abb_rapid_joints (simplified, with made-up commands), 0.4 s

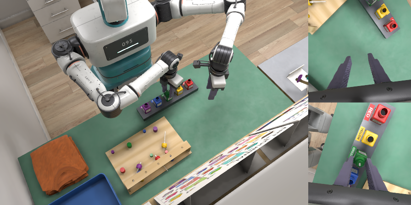R joints 87 -6 -88 97 -93 93 -3, 305 108 89, -1 0 -100, 96 28 -1, 33. L joints 112 48 -100 101 -75 93 -66, 455 233 195, 0 0 -100, -88 48 0, 45. Torso joints 387. Base. Camera 836 -251 1178, -42 22 -88, 51 86 -3
T_ROB_R: MoveAbsJ [86.6,-6.3,-88.0,97.0,-92.6,92.8,-3.4], v10, fine, tool0;
T_ROB_R: g_MoveTo 33.1;
T_ROB_L: MoveAbsJ [111.6,48.2,-99.7,101.3,-74.6,93.4,-66.5], v10, fine, tool0;
T_ROB_L: g_MoveTo 44.9;
Set_torso [386.9];
Set_base [0.0,0.0,0.0];

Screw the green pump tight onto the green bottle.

T_ROB_R: MoveAbsJ [87.5,-6.1,-88.7,97.4,-92.1,91.7,-50.2], v10, fine, tool0;
Set_base [-0.1,0.0,0.0];
